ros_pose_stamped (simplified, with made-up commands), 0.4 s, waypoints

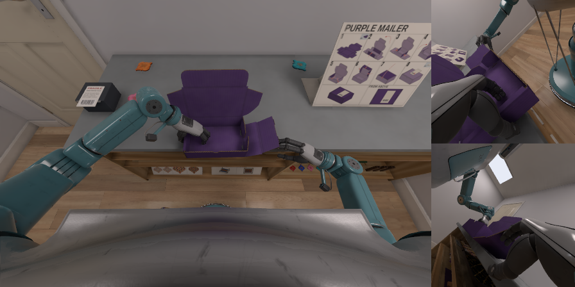R 376 -241 782, 34 78 -52, 20 48 85, 56, tips 15 11 124, 21 83 125, 4 82 125. L 420 88 781, 1 9 -100, -2 100 9, 65, tips 15 -7 124, 21 -86 125, 4 -87 125. Base. Head 0 63. Camera 154 0 1281, 45 0 -89, 0 -100 0
right_pose: {position: {x: 0.3759, y: -0.2408, z: 0.7822}, orientation: {x: 0.173, y: 0.856, z: 0.477, w: 0.100}}
right_gripper: {position: 0.0563}
right_thumb: {thumb_x: 0.0150, thumb_y: 0.0110, thumb_z: 0.1240}
right_index: {index_x: 0.0213, index_y: 0.0828, index_z: 0.1255}
right_middle: {middle_x: 0.0041, middle_y: 0.0817, middle_z: 0.1253}
left_pose: {position: {x: 0.4205, y: 0.0883, z: 0.7807}, orientation: {x: -0.009, y: 0.999, z: 0.045, w: 0.004}}
left_gripper: {position: 0.0648}
left_thumb: {thumb_x: 0.0151, thumb_y: -0.0066, thumb_z: 0.1241}
left_index: {index_x: 0.0209, index_y: -0.0860, index_z: 0.1253}
left_middle: {middle_x: 0.0042, middle_y: -0.0868, middle_z: 0.1251}
base: {forward: 0.0000, left: 0.0000, turn_left: 0.000}
head: {pan: 0.000, tilt: 1.101}

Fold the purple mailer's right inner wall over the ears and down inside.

right_pose: {position: {x: 0.3961, y: -0.2091, z: 0.8220}, orientation: {x: 0.090, y: 0.878, z: 0.468, w: 0.050}}
right_gripper: {position: 0.0566}
right_thumb: {thumb_x: 0.0151, thumb_y: 0.0111, thumb_z: 0.1240}
right_index: {index_x: 0.0214, index_y: 0.0826, index_z: 0.1255}
right_middle: {middle_x: 0.0041, middle_y: 0.0838, middle_z: 0.1254}
left_pose: {position: {x: 0.4201, y: 0.0896, z: 0.7697}, orientation: {x: -0.011, y: 0.998, z: 0.061, w: 0.002}}
left_gripper: {position: 0.0724}
left_thumb: {thumb_x: 0.0152, thumb_y: -0.0074, thumb_z: 0.1241}
left_index: {index_x: 0.0204, index_y: -0.0973, index_z: 0.1243}
left_middle: {middle_x: 0.0041, middle_y: -0.0905, middle_z: 0.1262}
base: {forward: 0.0000, left: 0.0002, turn_left: 0.000}
